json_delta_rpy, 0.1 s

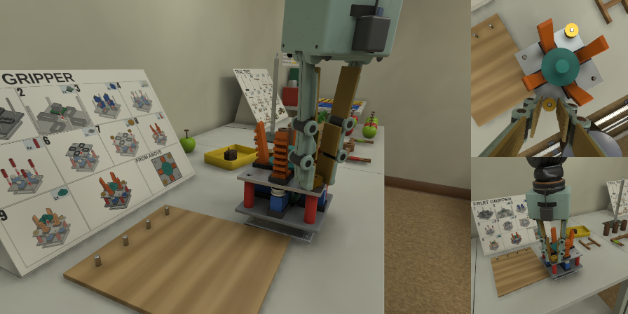R 647 -280 131, 2 -6 -100, -88 -48 1, 30. Base. Camera 758 120 278, 3 -95 -31, -100 -3 2

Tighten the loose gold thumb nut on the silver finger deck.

{"arm": {"rotation": {"roll": -0.2, "pitch": 0.6, "yaw": 8.9}}}
